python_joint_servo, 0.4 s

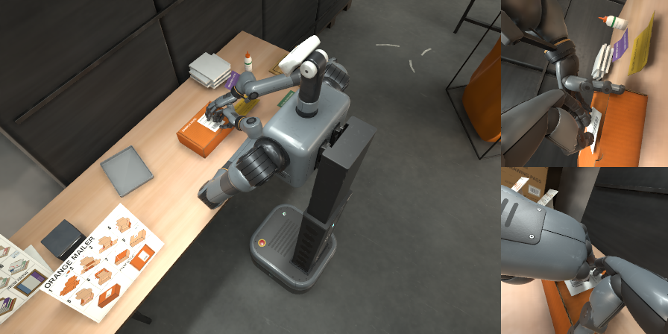R joints 23 53 -48 114 56 -38 15, 515 -71 978, -6 31 -95, 75 64 17, 96, tips 17 -23 118, 30 113 119, 6 117 118, -19 120 114. L joints 30 24 -80 104 -38 -83 55, 486 -30 1005, 59 37 -72, -78 50 -38, 13, tips 17 -32 123, 25 -62 124, 6 -62 124, -14 -62 121. Torso joints 808. Base. Camera -260 629 2237, 34 -39 -86, -79 -61 -4
right.servo_j([0.397, 0.923, -0.840, 1.988, 0.973, -0.655, 0.259])
right.gripper.move(0.096)
right.move_thumb(0.017, -0.023, 0.118)
right.move_index(0.030, 0.113, 0.119)
right.move_middle(0.006, 0.117, 0.118)
right.move_ring(-0.019, 0.120, 0.114)
left.servo_j([0.516, 0.422, -1.388, 1.818, -0.655, -1.444, 0.967])
left.gripper.move(0.013)
left.move_thumb(0.017, -0.032, 0.123)
left.move_index(0.025, -0.062, 0.124)
left.move_middle(0.006, -0.062, 0.124)
left.move_ring(-0.014, -0.062, 0.121)
torso.move(0.808)
base.move(0.000, 0.000, 0.000)

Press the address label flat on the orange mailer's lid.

right.servo_j([0.418, 0.929, -0.840, 1.992, 1.001, -0.695, 0.274])
right.move_thumb(0.017, -0.012, 0.121)
right.move_index(0.030, 0.107, 0.122)
right.move_middle(0.006, 0.110, 0.123)
right.move_ring(-0.018, 0.105, 0.121)
left.servo_j([0.485, 0.659, -1.380, 2.021, -0.757, -1.411, 1.019])
left.gripper.move(0.027)
left.move_thumb(0.017, -0.024, 0.123)
left.move_index(0.026, -0.069, 0.124)
left.move_middle(0.006, -0.069, 0.124)
left.move_ring(-0.015, -0.070, 0.121)
